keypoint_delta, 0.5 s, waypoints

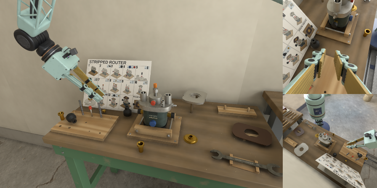R -222 333 672, 59 81 6, -5 11 -99, 26. Base. Camera 1276, -3 45 89, 100 6 0

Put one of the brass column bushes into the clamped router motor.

R369539552388550484369542486 B500500500
